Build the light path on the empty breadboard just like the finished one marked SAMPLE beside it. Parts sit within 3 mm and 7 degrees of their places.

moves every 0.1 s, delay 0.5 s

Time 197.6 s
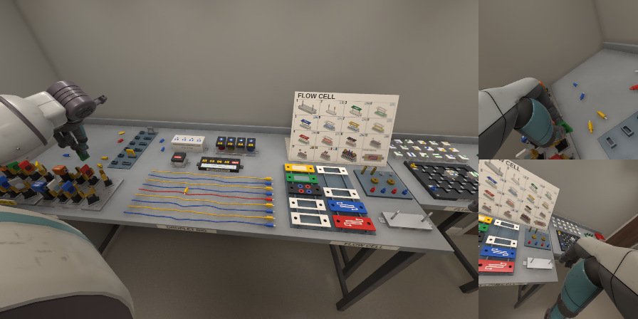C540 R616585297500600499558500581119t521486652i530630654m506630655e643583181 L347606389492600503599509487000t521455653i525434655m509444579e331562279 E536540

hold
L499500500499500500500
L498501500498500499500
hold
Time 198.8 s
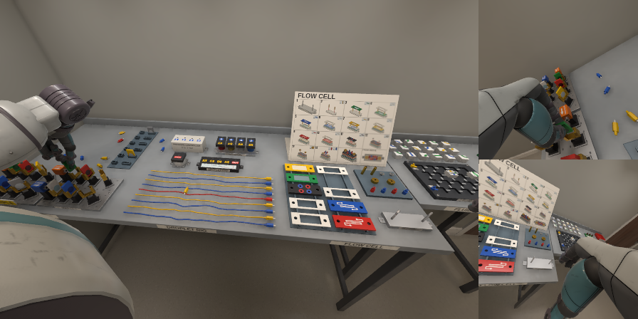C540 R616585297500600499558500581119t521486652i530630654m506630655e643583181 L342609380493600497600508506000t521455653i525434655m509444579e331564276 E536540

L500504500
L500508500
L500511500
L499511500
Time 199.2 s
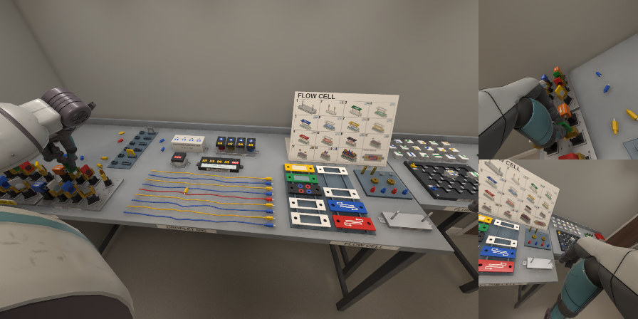C540 R616585297500600499558500581119t521486652i530630654m506630655e643583181 L342611380492600498600508506000t521455653i525434655m509444579e331564276 E536540

L499510500
L500508500
hold
hold
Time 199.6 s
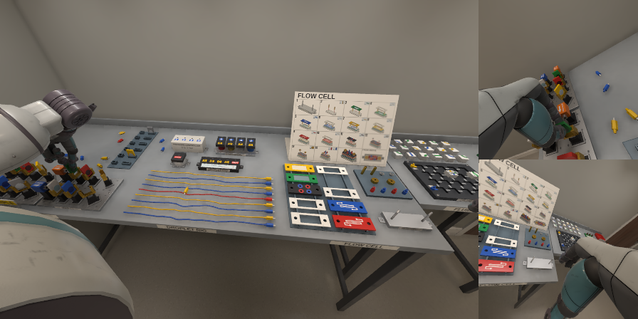C540 R616585297500600499558500581119t521486652i530630654m506630655e643583181 L342612380492600498600508506000t521455653i525434655m509444579e331564276 E536540

hold
Lt501493498i501506498
Lt500498499i500502499
Lt500501500i500499500
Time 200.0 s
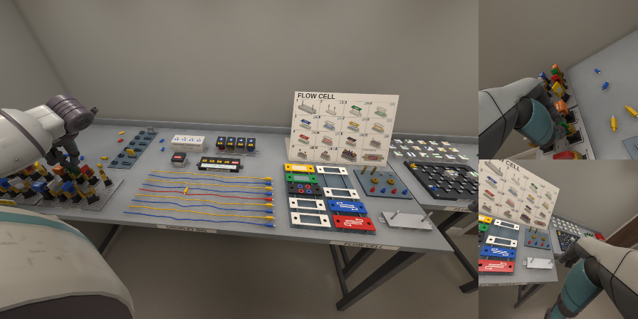C540 R616585297500600499558500581119t521486652i530630654m506630655e643583181 L342615380492600498600508506000t521455653i525434655m509444579e331565276 E536540

hold
Lt500501500i500499500
Lt500501500i500499500
Lt500503500i499498500
Li500498500
Li500498500m500500501
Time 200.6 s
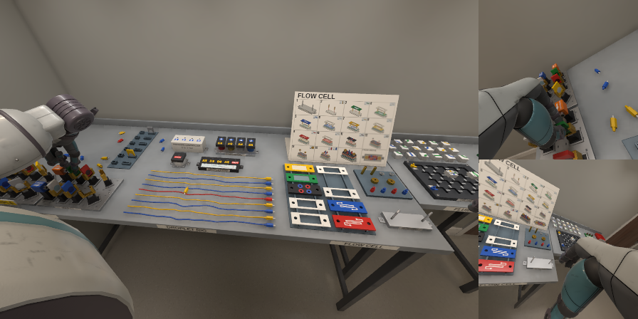C540 R616585297500600499558500581119t521486652i530630654m506630655e643583181 L342615380492600498600508506000t521456653i525432655m509444579e331565276 E536540

Lt501500500i499496500m500501506
L500499500i499496500m500501505
L500494500t500502500i499495500m500501509
L500488501t500501500m500500505e499496500
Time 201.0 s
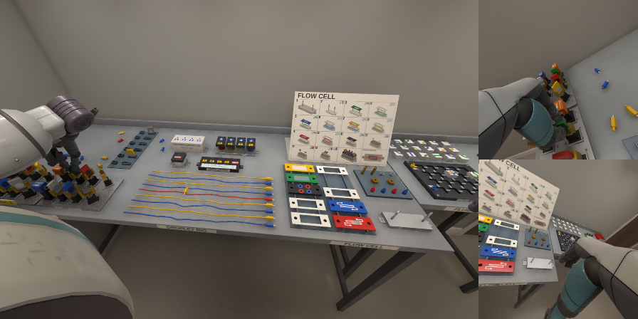C540 R616585297500600499558500581119t521486652i530630654m506630655e643583181 L342616380493600498600508506000t521458653i524431655m509444579e331565276 E536540

L503484505501505500500t500502500i500496500m500499505e499495500
L508485510501511500500i500498500m500500503e499495500
L513490516500519500500m500500503e499495500
L518496522500525500500e499492501
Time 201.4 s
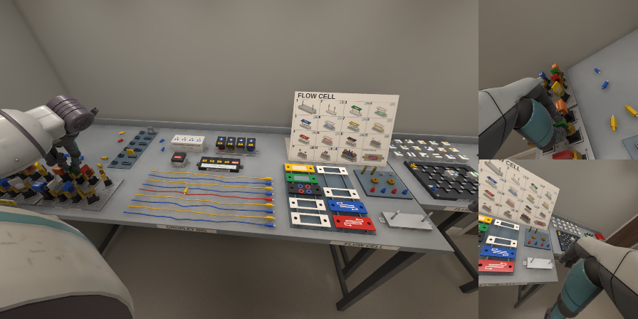C540 R616585297500600499558500581119t521486652i530630654m506630655e643583181 L342616380493600498600508506002t522459653i524427655m509445583e331565276 E536540

L520499525501528500500m500500502
L521499526501529500500
L521499526501530500500
L521500526501530500500e498498495
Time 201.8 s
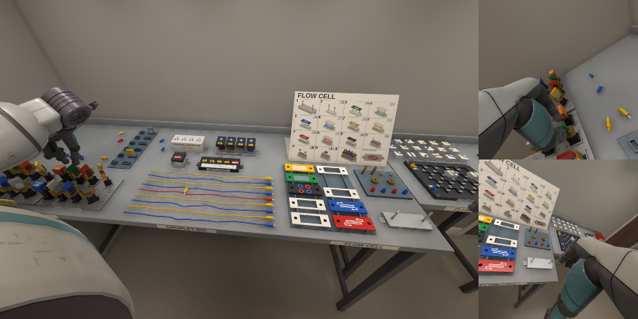C540 R616585297500600499558500581119t521486652i530630654m506630655e643583181 L344609383492600499600508496006t521460653i524423655m509445590e330563276 E536540

L520501526502530499500e499497497
L520501526502530499500e499498497
L520502526502530499500e500501499
L520502526501530499500e500499501
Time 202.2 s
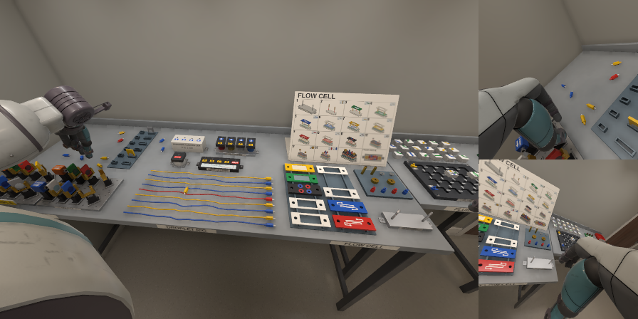C540 R616585297500600499558500581119t521486652i530630654m506630655e643583181 L353609393492600502590508456006t522461653i524423655m509446592e330561276 E536540

L520505526501530499500e501498505
L520508526502529499500e502496509
L518515524502527498500
L516520521501524498500
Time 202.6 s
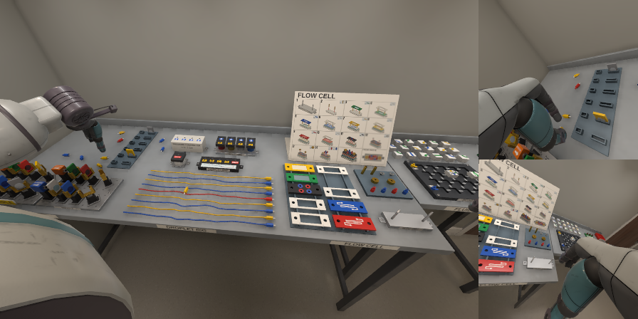C540 R616585297500600499558500581119t521486652i530630654m506630655e643583181 L361609404493600505563509423006t522461653i524423655m509446592e330559276 E536540

L510520514501515499500
L504517506501507499500
L500510501
hold
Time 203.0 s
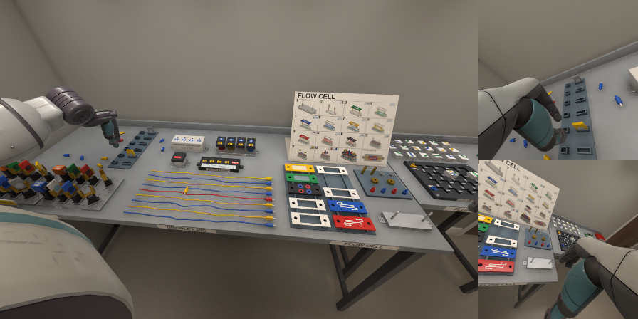C540 R616585297500600499558500581119t521486652i530630654m506630655e643583181 L370612415496600508525509404006t522461653i524423655m509446592e330558279 E536540

hold
hold
L501505501
L501510501
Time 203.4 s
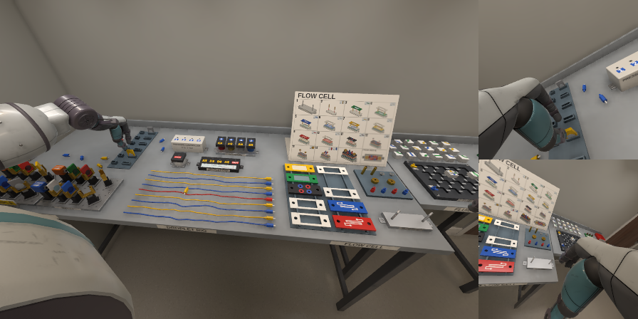C540 R616585297500600499558500581119t521486652i530630654m506630655e643583181 L374619420499600509506509401006t522461653i524423655m509446592e331558283 E536540

L500514500
L500516500i500501500
L500513500t500497500i500505500e500497502
L500509500
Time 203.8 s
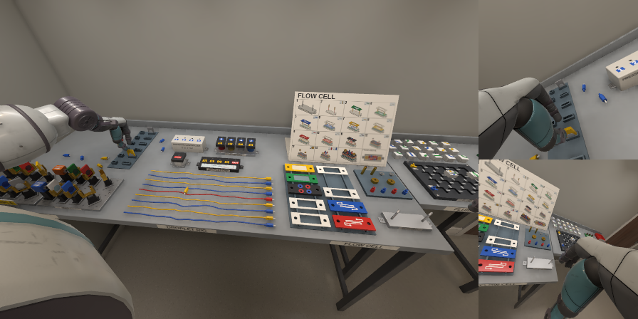C540 R616585297500600499558500581119t521486652i530630654m506630655e643583181 L374620420499600509506509401006t522461653i524423655m509446592e331558283 E536540

L500504500t500497500i501505500
Lt500497500i501505500
Li501505500
Lt499497500i500505500
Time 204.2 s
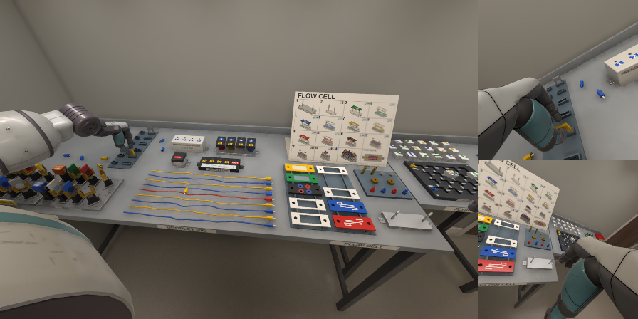C540 R616585297500600499558500581119t521486652i530630654m506630655e643583181 L374626421499600509506509401006t522461653i524423655m509446592e332559283 E536540

Lt499497501i500505500
Lt500501500i500501499
L500501500t501497499i501505498m500500499
Lt501494497i501508496m500500496
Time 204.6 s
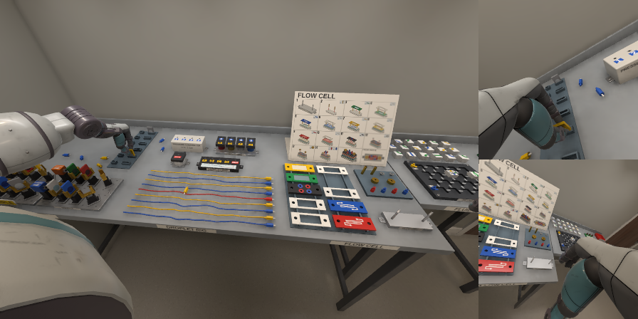C540 R616585297500600499558500581119t521486652i530630654m506630655e643582181 L374627420499600509506509401000t522457653i524429655m509446592e332557284 E536540

L500501500t501489497
Li501505497m500500496
Lt501489497i501510497m500500496
Lt501491498i502512497m500500496
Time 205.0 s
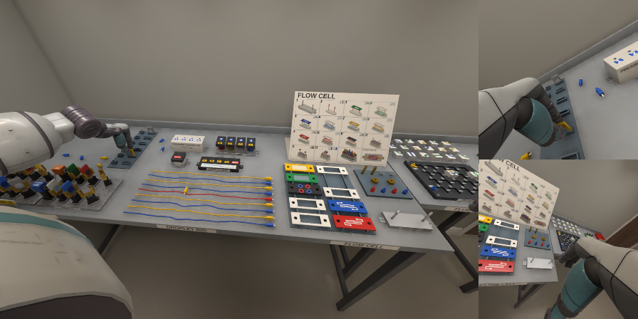C540 R616585297500600499558500581119t521486652i530630654m506630655e643582181 L374627421499600509506509401000t521457654i525433656m509446592e332557284 E536540

L500499500
L500494500m500500496
L500487500500501500500
L500476498
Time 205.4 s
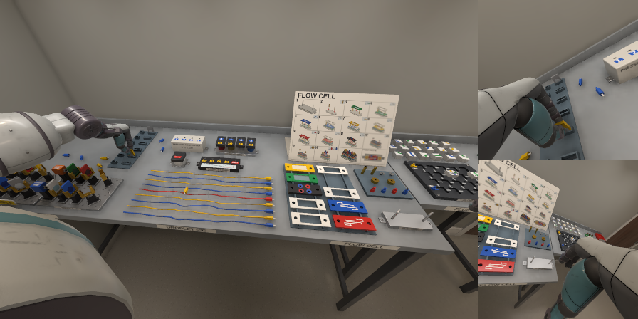C540 R616585297500600499558500581119t521486652i530630654m506630655e643582181 L374627420499600509506509401000t521454652i525433655m509445588e332557284 E536540

L499468494500503500500t502490497m500500497
L498463482500509500500
L496464469500516500500
L495473458499521500500m500499498e494516460
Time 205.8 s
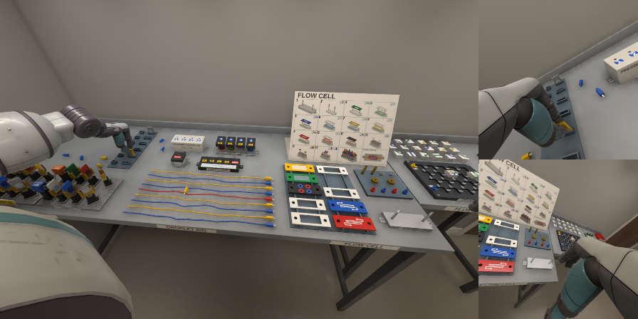C540 R616585297500600499558500581119t521486652i530630654m506630655e643582181 L374625420499600509506509401000t521455653i525434655m509445583e332557283 E536540

L495484451499525500500e496522456
L495494448499527499500e497518454
L495500447499528499500e498512456
L495501450499527499500
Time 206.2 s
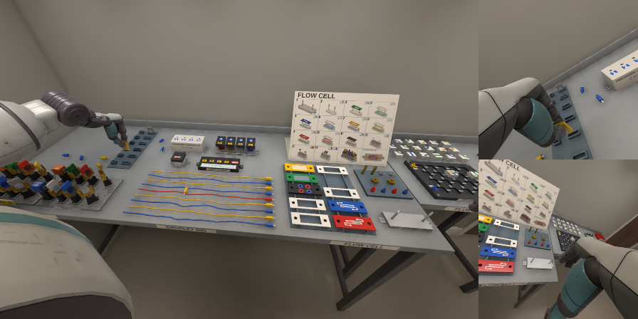C540 R616585297500600499558501581119t521486652i530630654m506630655e643582181 L373612415500600510497510401000t521455653i525434655m509445580e330558278 E536540

L495504455499524499500
L497505469499517499500
L498507483499509499500
L499506493498504500500
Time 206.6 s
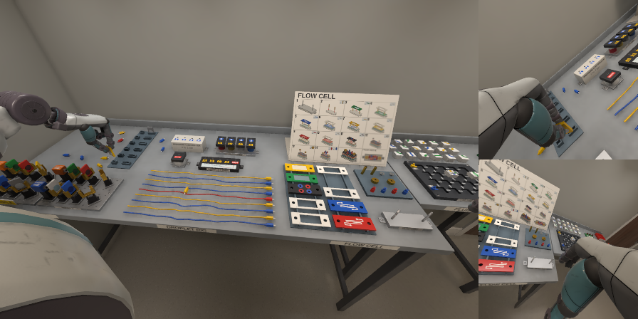C540 R616585297500600499558500581119t521486652i530630654m506630655e643583181 L371606395502600509462509408000t521455653i525434655m509444578e328565260 E536540

hold
hold
hold
L500501500
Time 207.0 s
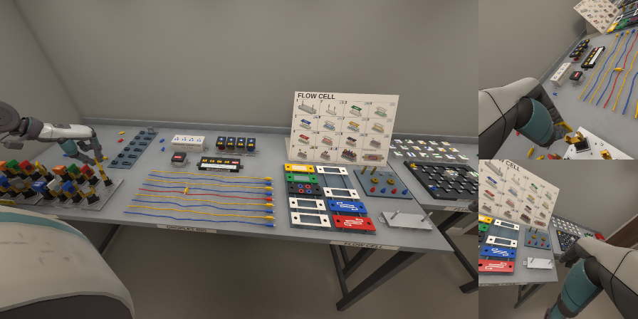C540 R616585297500600500558500581119t521486652i530630654m506630655e643583181 L370607379505600508437510423000t521455653i525434655m509444578e329571247 E536540

L500503500501499501500
L500504501
L500505500
L500505500
L500505500
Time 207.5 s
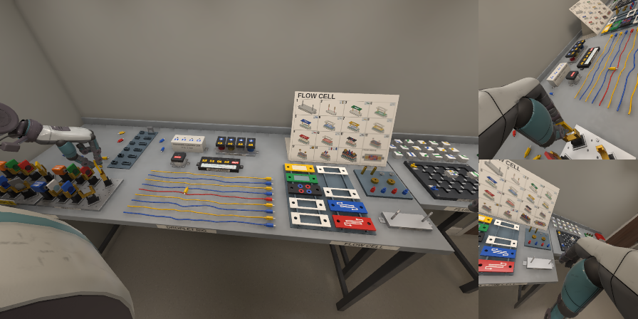C540 R616585297500600499558500581119t521486652i530630654m506630655e643583181 L370608378505600507435508424000t521455653i525434655m509444578e329571246 E536540

hold
hold
L500500500
hold
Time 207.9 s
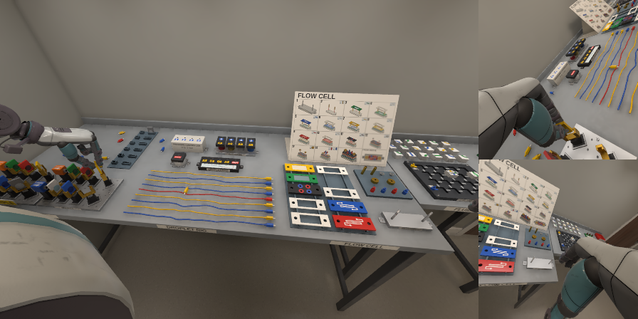C540 R616585297500600499558500581119t521486652i530630654m506630655e643583181 L370610378504600508436508424000t521455653i525434655m509444578e329571246 E536540

L500501500
L500504500
L500507500
L500509500t503490497
L500509500
L500508500e500500499
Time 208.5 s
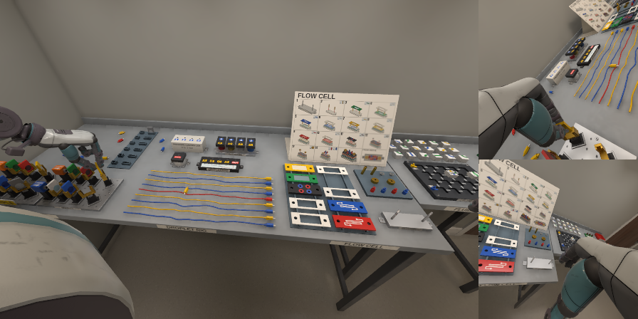C540 R616585297500600499558500581119t521486652i530630654m506630655e643583181 L370611378504600508436509424000t521455653i525434655m509444578e329572246 E536540

L500505500e499497499
L500503500e500499501
Le500500500
hold
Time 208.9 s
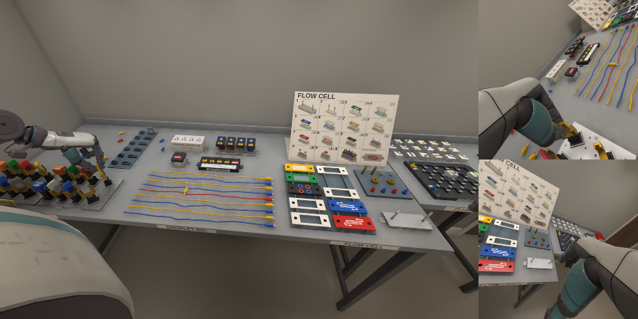C540 R616585297500600499558500581119t521486652i530630654m506630655e643583181 L370614378504600508436508424000t521455653i525434655m509444578e329573245 E536540

hold
Lt502493498i501508497
Lt500498499i500503499
Lt500501500i500499500
